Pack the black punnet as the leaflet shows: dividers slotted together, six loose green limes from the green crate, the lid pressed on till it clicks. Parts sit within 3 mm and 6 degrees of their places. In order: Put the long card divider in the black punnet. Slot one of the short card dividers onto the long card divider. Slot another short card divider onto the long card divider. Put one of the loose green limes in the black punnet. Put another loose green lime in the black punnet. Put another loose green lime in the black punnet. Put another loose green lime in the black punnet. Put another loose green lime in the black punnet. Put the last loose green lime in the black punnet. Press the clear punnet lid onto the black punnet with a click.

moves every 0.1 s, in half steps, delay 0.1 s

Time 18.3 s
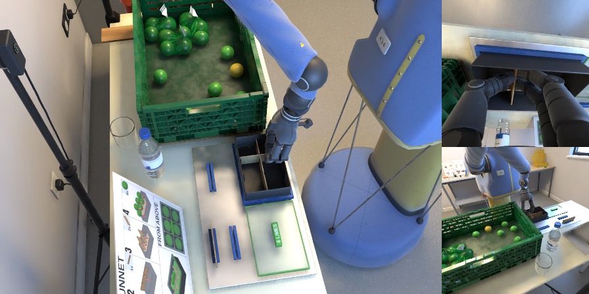C556 R530799448474596492518496402000t500489676i515508677m485507678e483655510

hold
R502504498t500514493i500489495m500488495
Rt500499500i500499500m500499500
Rt500499500i500501500m500501500
R502504500t500498500i500503500m500503500
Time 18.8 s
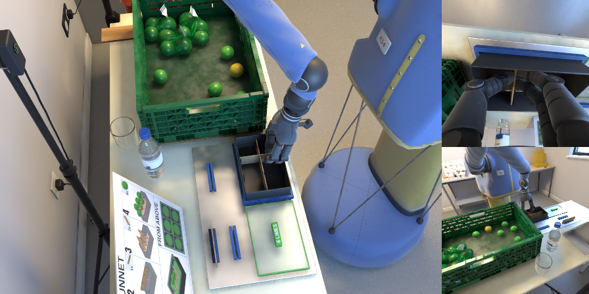C556 R530799448474596492518496402000t500487676i515509677m485508678e483656510

Rt500497500i500504500m500504500
Rt500493500i500508500m500510500
Rt500493500i500509501
Rt500496500i500509501
Ri500507501m500502500
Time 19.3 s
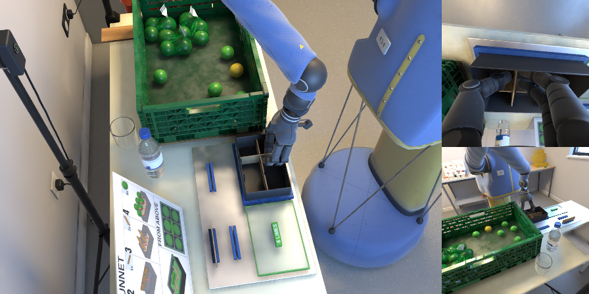C556 R530800448474596492518496402015t500480676i515517678m485517678e483656510

hold
hold
hold
R502482498t500491501i500511500m500510500
R503462496t500488500i500515499m500512500e510466516
R496442489500496502500i500511499e514450526
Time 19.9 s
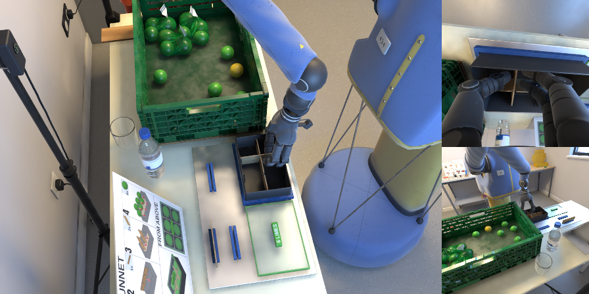C556 R529798448474596492518496402021t500478676i515523678m485520678e483655510

R487434478502492502500t500495500i500503500e513448534
R470448457504480501500i500497500e507472531
R459474441506468501500e497498520
R455490436506462503500e495510509
R461492441505462505500
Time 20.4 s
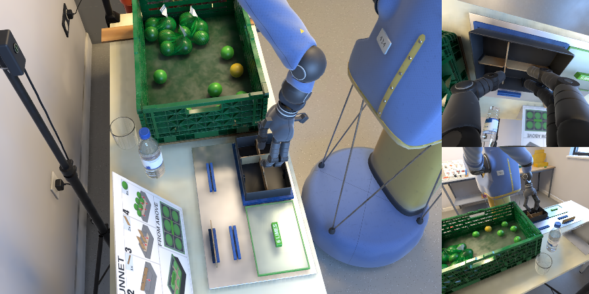C556 R524786440474596490532499405040t500468677i515532678m485530678e486646516

R466490446503462505500
R468490448503462505500
R465494450503462505500
R467496450503462507500e498504498
R467496452503462507500
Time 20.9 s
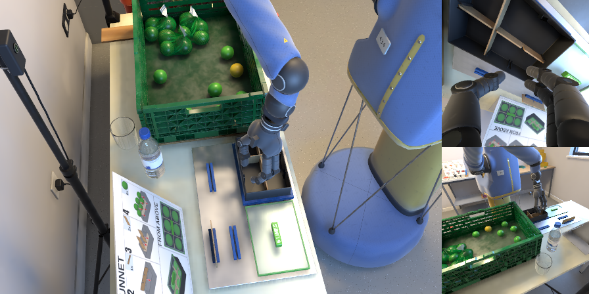C556 R513785426476596486563504422040t500468677i515531678m485530678e485647516

R469494453503462507500
R469496455503462507500
R469496453503462507500
R469496453505462509500
R469498453505462509500e502502486
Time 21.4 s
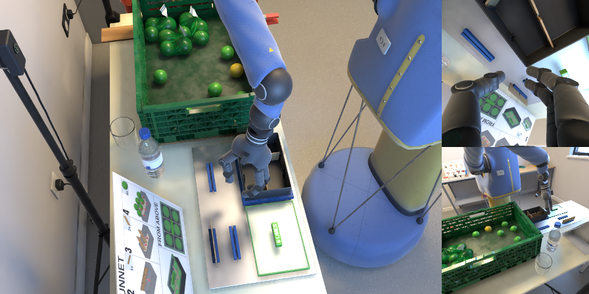C556 R504784413477595481585511449040t500468677i515531678m485530678e485648514

R469498451503462509500e502502488
R465498450503462509500
R464496448503462509500
R462498445503464509500
R461498441503464509500
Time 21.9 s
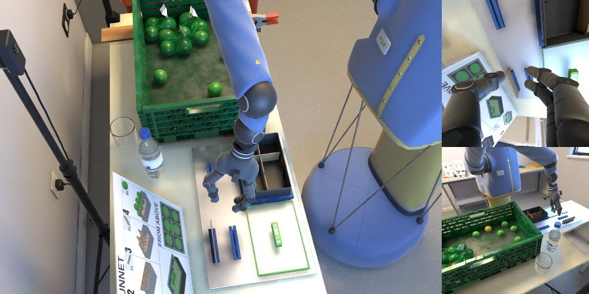C556 R495784400477595477597519482040t500468677i515531678m485530678e486649509

R461498441503466509500e505508470
R467496450501474508500e506504475
R479496464499484506500
R489496482499492504500
hold
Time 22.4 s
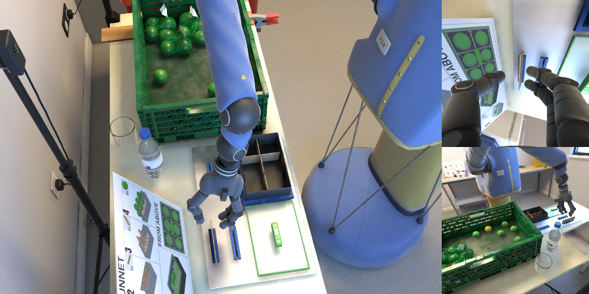C556 R485784387478594473597525508040t500468677i515531678m485530678e488650502

hold
hold
R502504498501500494500t500505500i500497500m500496500
R500508498502498486500i500496500m500495500
R498514498504496476500t500506500i500496500m500495500
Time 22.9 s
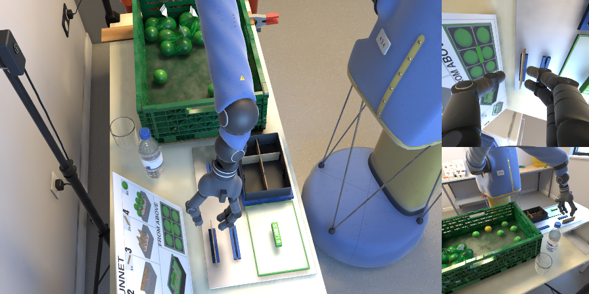C556 R485784386479594473597524509039t500469677i515530678m485530678e487651502

R498518498505494470500t500505500i500496500m500495500
R498522498503494468500t500505500i500496500m500495500
R499526496503494466500t500505500i500496500m500495500
R500536498504496472500t500505500i500496500m500495500e485550494
R500544498503498482500t500505500i500496500m500495500e490544484
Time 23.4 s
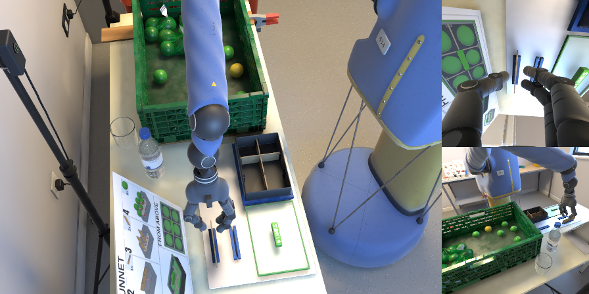C556 R484790385506597476599498514023t500477677i515524678m485522678e482661506

R502540498502498490500t500505500i500496500m500495500
R502532500t500505500i500496500m500495500
R502516500t500505500i500496500m500495500
Rt500505500i500496501m500495500
Rt500505500i500496501m500495500
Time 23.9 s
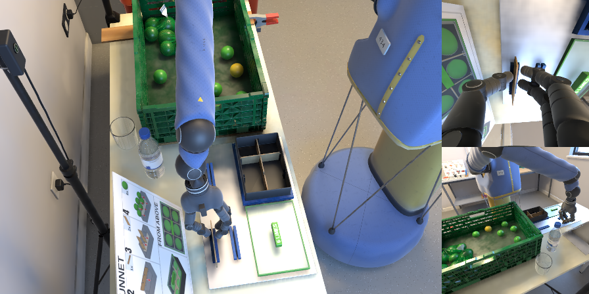C556 R484800385515596478598488516010t500485677i515519678m485515678e480669504

Rt500505500i500495500m500495500
Rt500504500i500494500m500494500
Rt500500499i500494500m500499500
Ri500494500m500500499
R502500498t500503499i500499500m500496499
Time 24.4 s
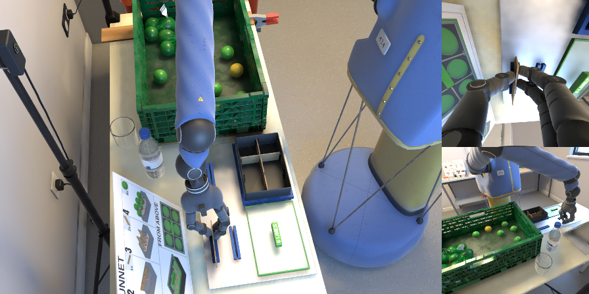C556 R484799385515596478598489516000t500489677i515512679m485511679e480669504

Rt500515494i500493496m500489495
Rt500525488i500485492m500481492
R502490500t500530483i500478489m500475488
R502474500i500478489
R513462510502508500500
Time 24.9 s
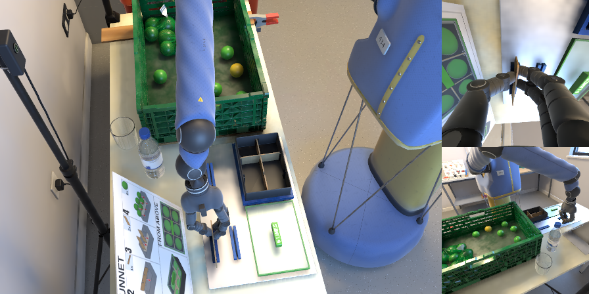C556 R484799385515596478598489516000t500491676i515510678m485510678e480669504

R532458527504520501500
R544458539506530501500
R544464541506536501500
R543468537506538501500e500480526
R539472534506538501500e503478521
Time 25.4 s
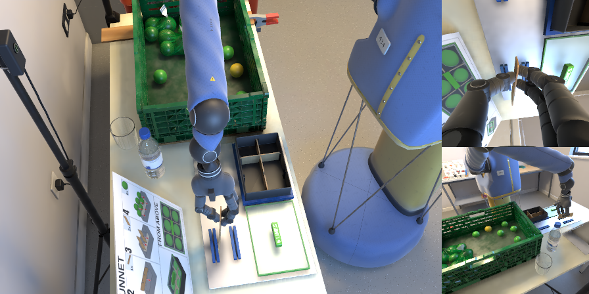C556 R492789393509597478599489496000t500491676i515510678m485510678e480663512

R539474532506536499500
R537478532504536499500
R537478532504538501500
R537480532504538501500
R538482530504536501500e503488509
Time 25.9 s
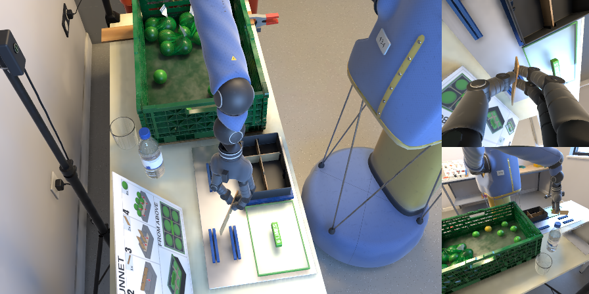C556 R501783402501598480592491461000t500491676i515510678m485510678e480658518

R538486530502536500500e503488509
R537490532502538502500e501492506
R537494534502538502500e501494504
R537496534500538502500e502494502
R537498532500538502500e500496502
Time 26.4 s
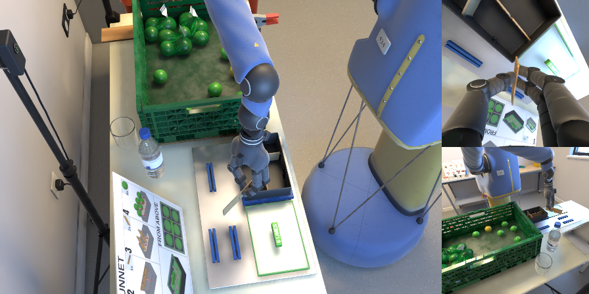C556 R510780411493598482573492432000t500491676i515510678m485510678e481655520

R539502532500538502500e501498496
R539506534500536502500e501500492
R543508537498536502500e501498492
R544508539497538504500e502496486
R546508540497538504500e503496482
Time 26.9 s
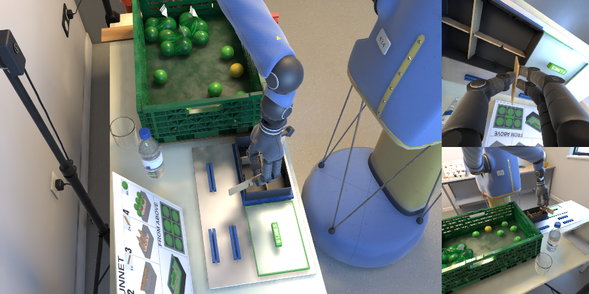C556 R520781420485598483546492412000t500491676i515510678m485510678e482653518

R550506542495536503500e507494479
R546502540496530501500e506492485
R535500534498522502500e506492489
R523500520500514500500
R511500508
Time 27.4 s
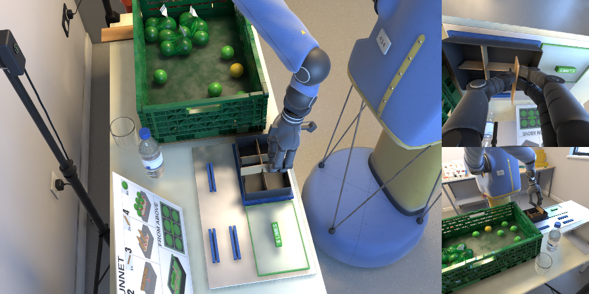C556 R531783431478596484519489402000t500491676i515510678m485510678e484651513

R504498501
hold
hold
R504504499501498504500
R506510499503496507500
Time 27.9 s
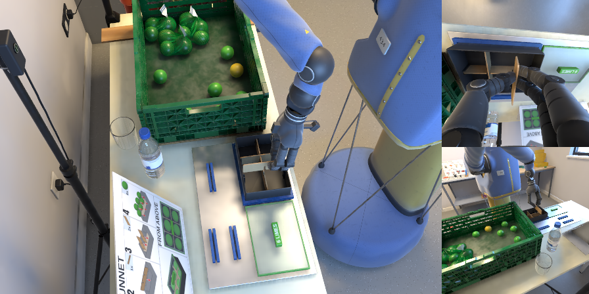C556 R532783432478596486516489402000t500491676i515510678m485510678e485650512

R506518499503496507500
R502522500
R502524500
R502524500
R502524498
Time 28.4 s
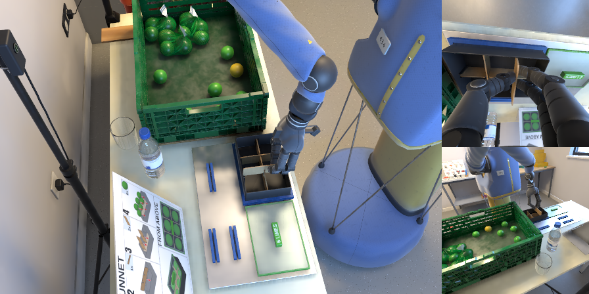C556 R532790433475596486519491402000t500491676i515510678m485510678e485655506

R502524498
R502526498
R502530498e491526495
R502528500e493524495
R502524500e492522497
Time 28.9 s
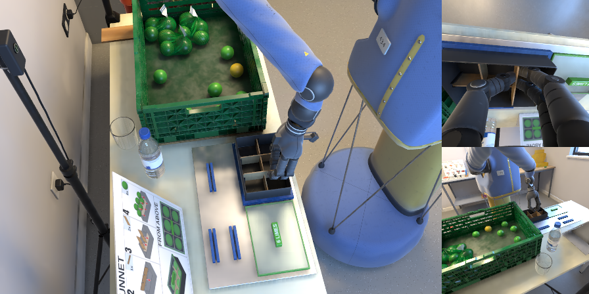C556 R532797432475596486519491402000t500491676i515510678m485510678e483660504

R502512498
R502504498
Rt500527485i500478489
hold
Rt500521489i500483492m500481491
R502504500500500500500t500507497i500494498m500493498
Rt500499500i500501500m500501500
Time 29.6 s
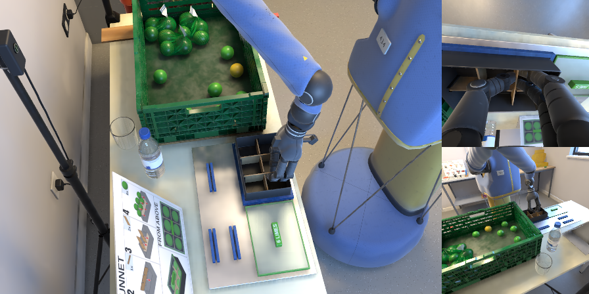C556 R532799432475596486519491402000t500491676i515510678m485510678e483662503

Rt500498500i500502500m500502500
Rt500497500i500503500m500503500
Rt500496500i500504500m500504500
R504498499t500491500i500508500m500508499
Ri500509500m500506499
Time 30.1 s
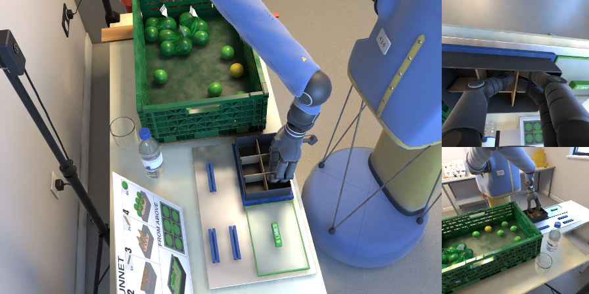C556 R532800432475596486518491402003t500487676i515513678m485513679e483663503

Rt500495500i500509500
Ri500507500m500501500
hold
hold
hold
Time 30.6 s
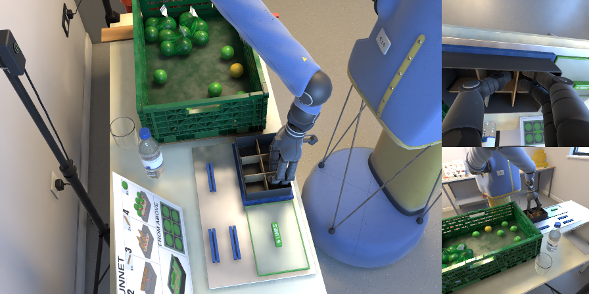C556 R532799432475596486518491402018t500480676i515523678m485519678e483662503

R502480498t500490500i500512500m500510500
R502460500t500481500i500522500m500518500
R499434504t500475500i500528499m500525500
R492418511t500482500i500514500e510438554
R475410529i500504500m500511500e509432584
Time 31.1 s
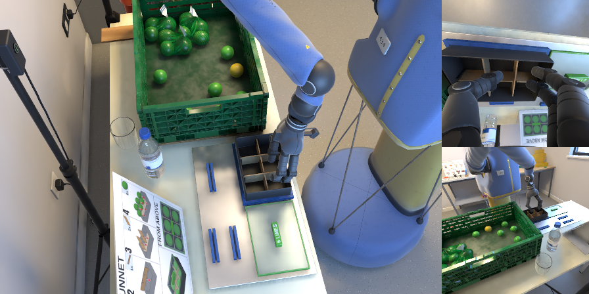C556 R532790433475596486519491402059t500460677i515545677m485538678e484656506

R458410546i500497501e507438612
R451414553502498502500
R451414553
R451416553502498502500
R449420555e519466626
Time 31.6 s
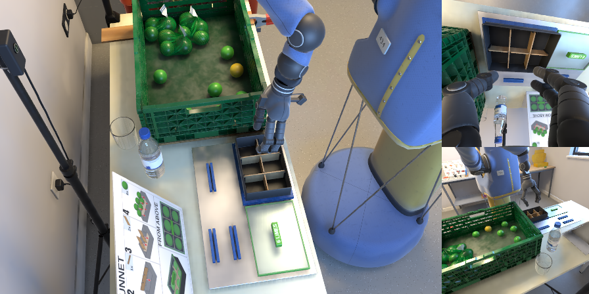C556 R520766446474596486520491402068t500454677i515545678m485544678e487640533

R444430562502500502500e523474625
R437438567504498503500e527480628
R434454573504498503500e539470624
R429464578e540480622
R429476578502498502500e528510622
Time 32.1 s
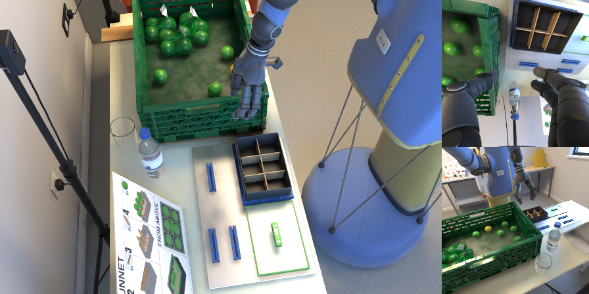C556 R503751464473595486522492403068t500454677i515545678m485544678e494631567

R427490582e520536618
R424504583
R427510582504498501500
R429518580e516552592
R429522578504498501500e519552586
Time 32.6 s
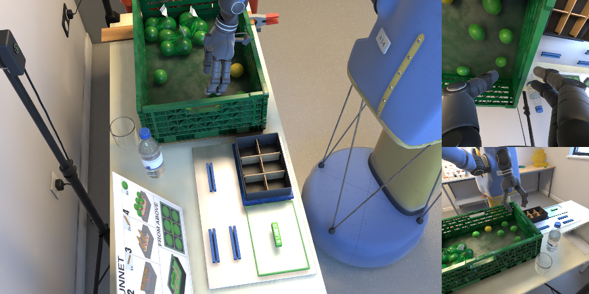C556 R483751486474596487524493403068t500454677i515545678m485544678e500639598

R429528578e518556582
R431532576502498498500e517558573
R431536576502498498500e520554568
R432540574502498498500e514568563
R434544573502500498500
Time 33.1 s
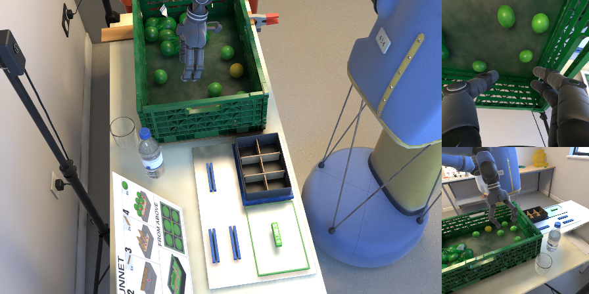C556 R464760507476596488526494404068t500454677i515545678m485544678e506653618

R434548573502500498500
R436552571502498498500
R439554569502498498500e513544534
R444554562
R451550555502500500500
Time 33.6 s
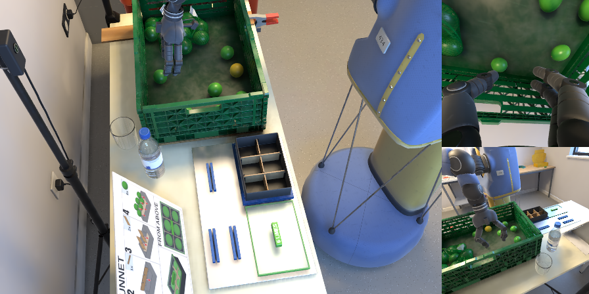C556 R445776528480597488527494404068t500454677i515545678m485544678e509670631

R466538539
R478524525
R490510511
hold
hold
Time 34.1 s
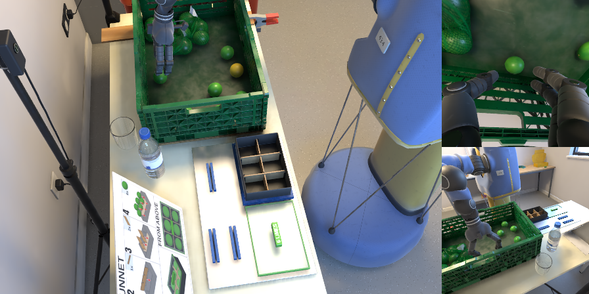C556 R439783534480597489528495404068t500454677i515545678m485544678e510674634

hold
hold
hold
R500502498500506500500
R500510498500512500500
R498522498500520500500e488502486
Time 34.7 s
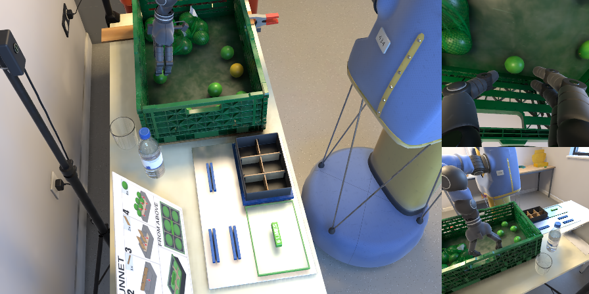C556 R439783534480597490525495403068t500454677i515545678m485544678e509674633

R494532497500526500500e483506481
R492540497502520500500e480528487
R492542497500510500500e483544493
R492536497e488538496
R496526497500500502500
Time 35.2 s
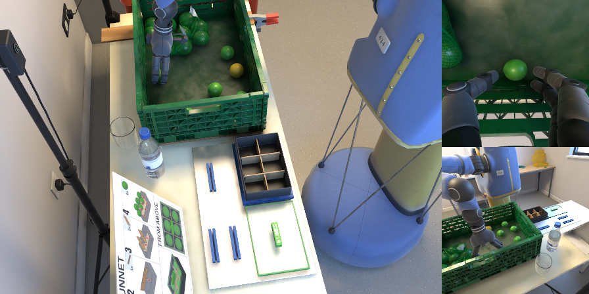C556 R436794534479598493509495401068t500454677i515545678m485544678e505680629

R500510498
R502500498
hold
hold
Rt500512500i500490500
Ri500488500
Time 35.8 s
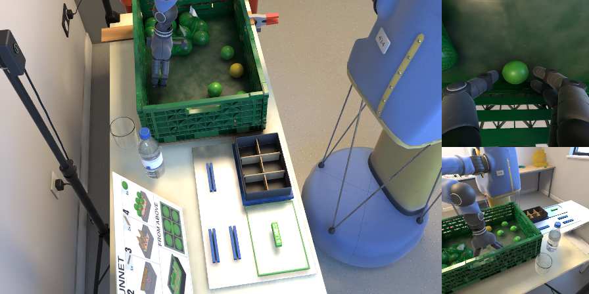C556 R436796534478597493510495401068t500454677i515545678m485544678e504681629

hold
hold
Rt500503499i500494499
Rt500505499i500492499
Rt500506499i500489498
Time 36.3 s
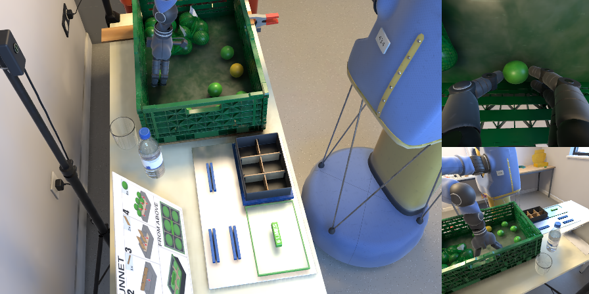C556 R436796534478597493510495401052t500465677i515535679m485544678e504681629

Rt500507499i500488497
Rt500508499i500487497
Ri500486497
hold
hold
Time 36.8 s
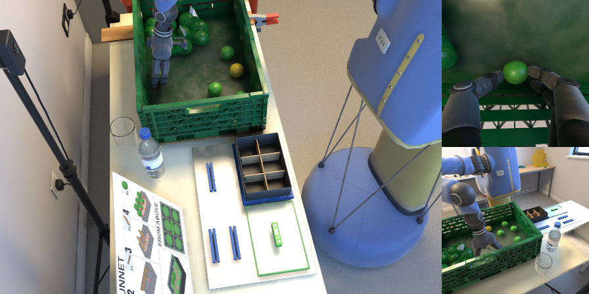C556 R436796534478597493510495401051t500465677i515533678m485544678e504681629

R506480499
R512462498
R531444483
R550436463
R563432445498500502500e500468490
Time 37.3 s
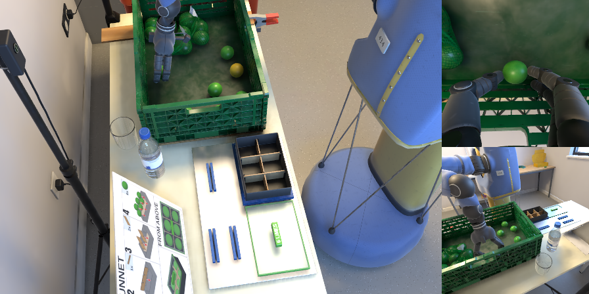C556 R440788531478597493510495401051t500465677i515532678m485544678e506679630

R571432436498500502500e496464485
R573432434497500504500e495466481
R575434437e493466479
R575436437498500502500e492464474
R573436432496500501500e491460468
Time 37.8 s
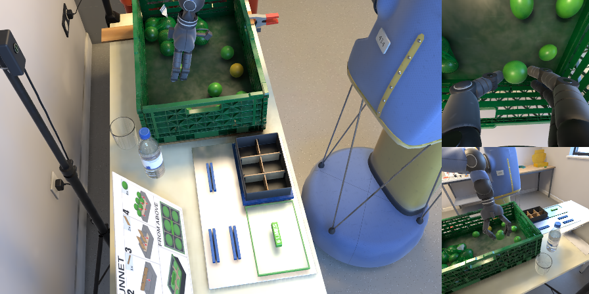C556 R460769514474596491510493401051t500465677i515532678m485544678e504667624

R576438429496500501500e488456462
R576440427498500502500e485450453
R576446425498500502500e483450443
R577450423e484444435
R577454421e494416422
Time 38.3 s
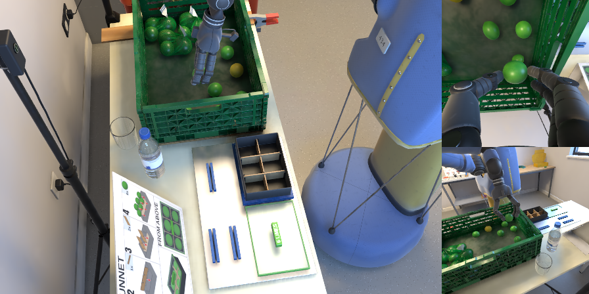C556 R480755495472595488510491401051t500465677i515532678m485544678e500652609

R575458419e497414415
R576464415e492432408
R578474413500502498500e485446399
R576490413501502496500e482458392
R574508412e479472385
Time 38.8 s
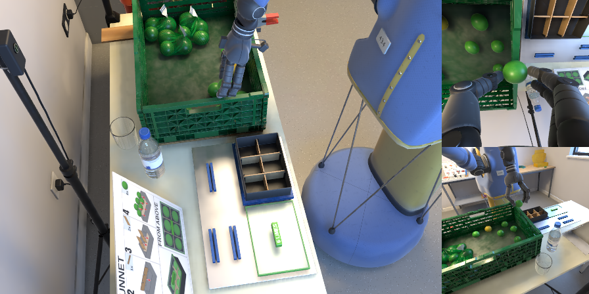C556 R497748476472595489508491401051t500465677i515532678m485544678e498634587

R574528414501500496500e475488377
R573544420503500494500e473502374
R568558428503500494500e473516374
R563568435503500494500e472528378
R560576439e472540378
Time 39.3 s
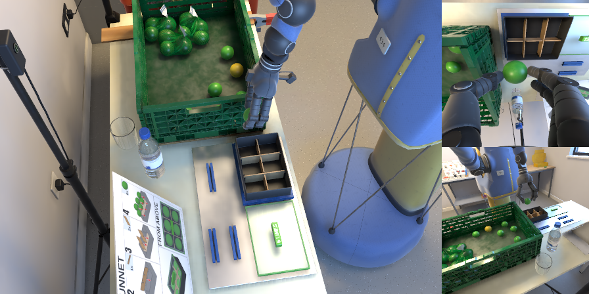C556 R515759455475596492508494400051t500465677i515532678m485544678e493630551

R555578444501500496500e475552389
R550578449503500496500e480552396
R543572456e484554408
R531554468e487544437
R523536481e489532464
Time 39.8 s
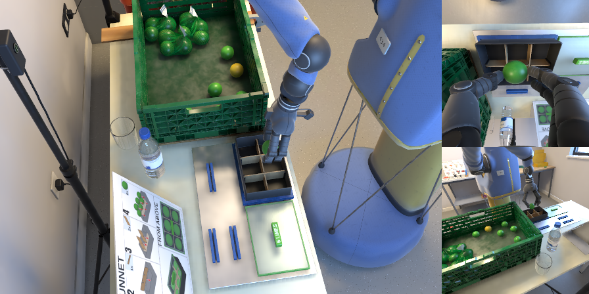C556 R528779441478597495507496400051t500465677i515532678m485544678e488641519

R511516492e494514487
hold
hold
hold
R504508499500500498500
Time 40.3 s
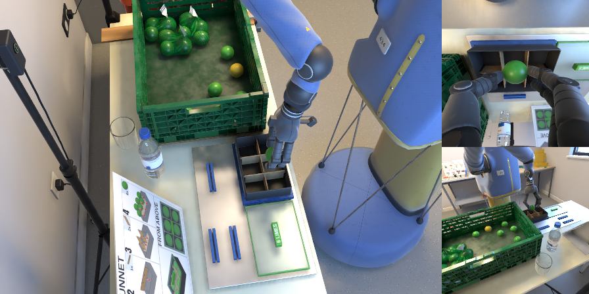C556 R530783440478597494507495400051t500465677i515532678m485544678e487644513

R505520497
R505530497
R504532499
R504528499
R502520498
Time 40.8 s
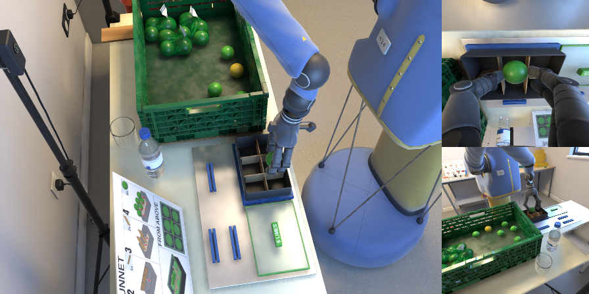C556 R530790440479598494507496400051t500465677i515532678m485544678e485650511

R502510498
hold
hold
hold
Rt500484499i500512500
Rt500483499
